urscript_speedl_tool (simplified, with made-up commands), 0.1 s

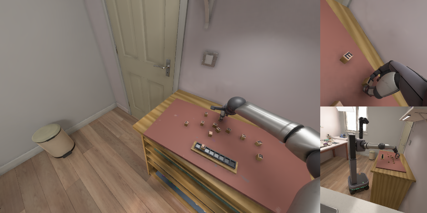R 364 483 471, 0 100 0, 45 0 90, 13, tips 12 21 105, 12 57 106, 5 36 62, -9 34 55. Base. Head 0 40. Camera 1374, 0 64 76, 100 0 0

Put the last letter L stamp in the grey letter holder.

speedl(in_tool([0.000, 0.000, 0.000, 0.00, 0.00, 0.00]), a=5)
rq_move(229)
set_thumb([0.001, 0.011, -0.001])
set_index([0.000, 0.000, 0.000])
set_middle([0.000, 0.000, 0.000])
set_ring([0.000, 0.000, 0.000])
set_base([0.000, 0.000, 0.00])
set_head([0.00, 0.00])
